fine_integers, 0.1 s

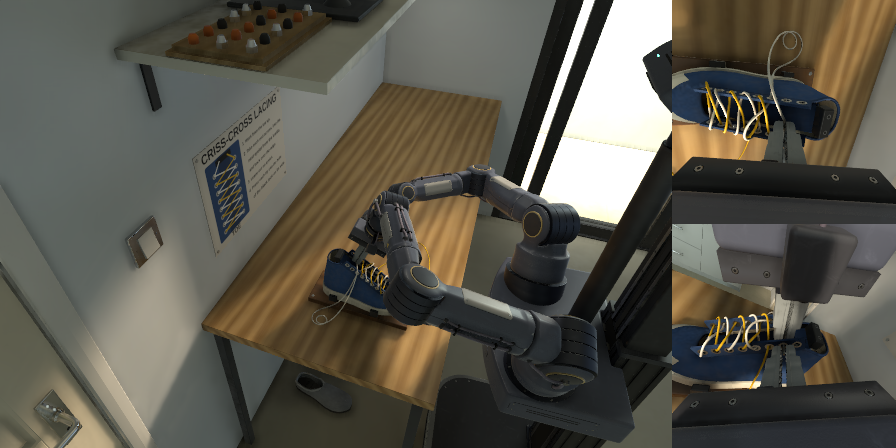R 549 -83 156, 34 84 -41, 83 -7 56, 5. L 549 -50 164, 36 -3 -93, 93 -7 36, 3. Base. Camera 363 818 1047, 21 -73 -65, -96 -28 0
54860,-8317,15578,-14665,-19297,-15132,503,54873,-5004,16350,20898,19331,3555,267,0,0,0

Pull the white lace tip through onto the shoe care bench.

54858,-8321,15575,-14667,-19297,-15131,454,54874,-5008,16351,20896,19330,3554,327,1,1,1
